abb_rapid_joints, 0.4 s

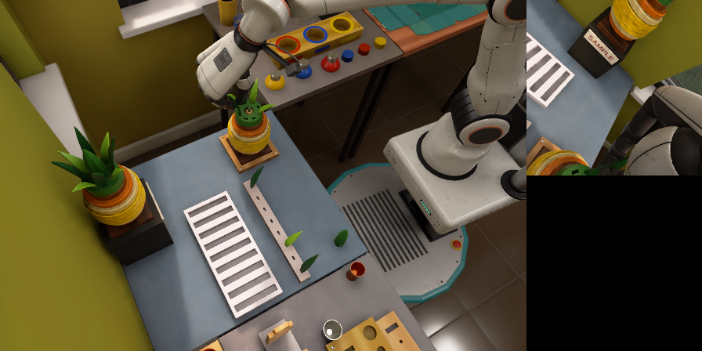R joints 27 12 92 -13 59 -51, 594 -262 239, -23 -21 -95, 97 4 -25, 0, tips 22 54 176, 23 75 178, 9 63 92, -14 61 81, -31 58 74. Torso joints 461. Base. Camera 793 313 982, -22 -43 -88, -92 39 4
MoveAbsJ [26.6,12.1,92.4,-12.5,59.0,-51.3], vmax, fine, tool0;
g_MoveTo 0.0;
Set_thumb [21.9,53.9,175.9];
Set_index [23.5,74.8,178.4];
Set_middle [8.9,62.8,91.9];
Set_ring [-14.3,60.6,81.5];
Set_little [-30.9,58.2,74.4];
Set_torso [461.3];
Set_base [0.0,0.0,0.0];

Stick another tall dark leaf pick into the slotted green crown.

MoveAbsJ [26.6,12.3,92.7,-12.3,58.5,-51.1], vmax, fine, tool0;
Set_thumb [22.9,59.2,174.3];
Set_index [24.3,69.5,176.7];
Set_middle [8.9,62.8,92.0];
Set_ring [-14.3,59.6,82.5];
Set_little [-30.3,58.1,74.8];
